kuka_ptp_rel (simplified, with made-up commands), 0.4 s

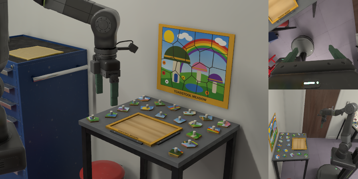R joints 32 23 87 0 71 -32, 401 -293 1065, 0 0 -100, 0 -100 0, 110. Torso joints 458. Base. Camera 1 -1303 1454, 42 85 -32, 90 -44 1

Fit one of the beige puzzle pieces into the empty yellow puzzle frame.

PTP_REL {A1 -0.09, A2 -0.07, A3 0.07, A4 -0.03, A5 -0.02, A6 0.10}
SET_base({forward 70.4, left -100.8, turn_left 8.41})
